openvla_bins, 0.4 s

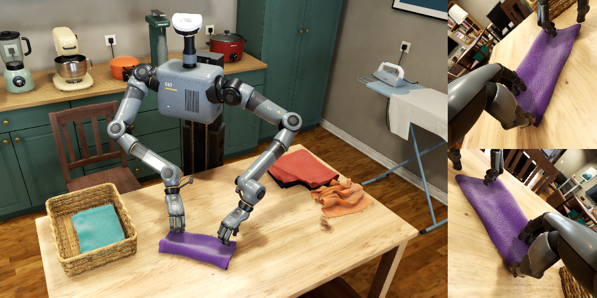R -191 322 1574, -4 89 45, 25 44 -86, 49, tips 16 14 124, 26 79 125, 6 80 124, -15 79 121. L 21 359 1528, -8 89 46, 74 -25 62, 49, tips 17 -14 124, 26 -79 125, 6 -80 124, -16 -80 121. Base. Camera 1915, 3 -85 -53

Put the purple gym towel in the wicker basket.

128 129 128 122 170 152 129 128 128 128 128 128 128 128 128 128 128 128 128 128 130 127 128 84 105 130 128 128 128 128 128 128 128 128 128 128 128 128 128 128 128
